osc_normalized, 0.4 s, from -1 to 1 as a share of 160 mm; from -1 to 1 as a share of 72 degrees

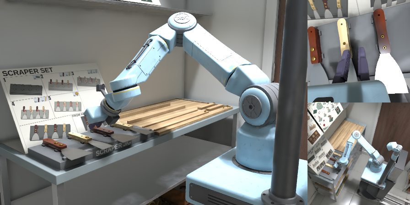R 548 209 83, 70 1 -71, 0 -100 -1, 18. Base. Camera -248 843 363, 64 -74 -20, -76 -65 0

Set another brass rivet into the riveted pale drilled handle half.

[-0.044, -0.605, 0.003, -0.002, -0.002, 0.000, 0.49, 0.000, 0.000, 0.000]
